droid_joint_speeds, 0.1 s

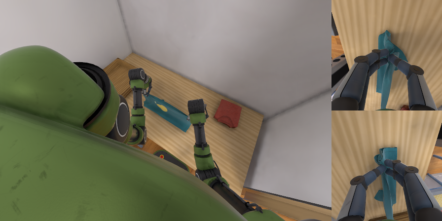R joints -42 9 109 -21 -92 -143, 432 56 140, -14 0 -99, -99 1 14, 0, tips 0 -10 145, 12 3 146, -12 3 146. L joints 35 3 115 18 -91 150, 434 436 140, -13 0 -99, 99 -1 -13, 0, tips 0 11 145, 12 -4 146, -12 -4 146. Torso joints 671. Base. Camera 86 36 857, 38 25 -89, 55 -84 0

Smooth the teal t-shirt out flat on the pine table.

[0.13, 0.11, -0.29, 0.12, 0.10, -0.05, 1.00, 0.000, 0.000, 0.000, 0.000, 0.000, 0.000, 0.000, 0.000, 0.000, -0.10, 0.11, -0.29, -0.10, 0.11, 0.04, 1.00, 0.000, 0.000, 0.000, 0.000, 0.000, 0.000, 0.000, 0.000, 0.000, 0.000, 0.000, 0.000, 0.00]
